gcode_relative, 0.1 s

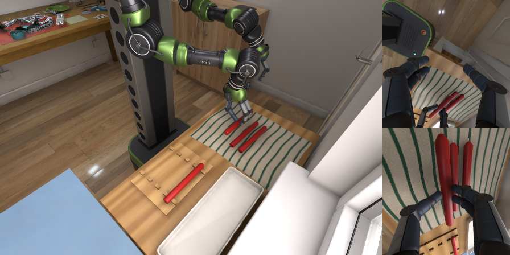R 468 -7 60, 37 -1 -93, 93 -1 37, 15, tips 0 -15 145, 12 17 146, -12 17 146. L 369 215 112, 0 0 -100, 89 45 0, 66, tips 0 42 145, 12 -40 146, -12 -40 146. Base. Camera 733 -570 626, -47 51 -72, 72 69 2

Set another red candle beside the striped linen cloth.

T1 G91 G1 X1.0 Y-0.1 Z-9.3 A0.0 B2.4 C0.0 S0.8
T2 G91 G1 X0.0 Y0.0 Z0.0 A0.0 B0.0 C0.0 S66.2
